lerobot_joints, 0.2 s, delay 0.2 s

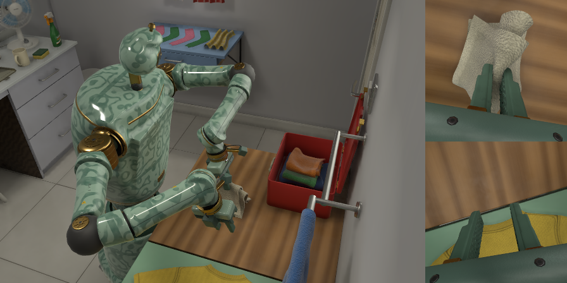R joints 106 67 -85 116 -113 92 -65, 509 -266 152, 21 25 -95, 98 -7 20, 34. L joints 116 4 -102 106 -123 93 73, 448 -50 102, 24 -1 -97, -4 -100 0, 10. Torso joints 212. Base. Camera 752 -948 1026, -29 74 -61, 94 34 -4
{"right_j1.pos": 106.2, "right_j2.pos": 66.5, "right_j3.pos": -85.0, "right_j4.pos": 115.9, "right_j5.pos": -113.3, "right_j6.pos": 91.8, "right_j7.pos": -65.2, "right_grip.pos": 31, "left_j1.pos": 116.4, "left_j2.pos": 3.8, "left_j3.pos": -102.4, "left_j4.pos": 105.8, "left_j5.pos": -123.1, "left_j6.pos": 92.8, "left_j7.pos": 72.7, "left_grip.pos": 10, "t1.pos": 212.4, "forward.pos": 0.0, "left.pos": 0.0, "turn_left.pos": 0.0}

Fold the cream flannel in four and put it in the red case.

{"right_j1.pos": 106.2, "right_j2.pos": 66.5, "right_j3.pos": -85.0, "right_j4.pos": 115.9, "right_j5.pos": -113.3, "right_j6.pos": 91.8, "right_j7.pos": -65.2, "right_grip.pos": 31, "left_j1.pos": 123.7, "left_j2.pos": 11.0, "left_j3.pos": -98.2, "left_j4.pos": 108.3, "left_j5.pos": -116.5, "left_j6.pos": 96.9, "left_j7.pos": 64.9, "left_grip.pos": 5, "t1.pos": 212.4, "forward.pos": 0.1, "left.pos": 0.0, "turn_left.pos": 0.0}
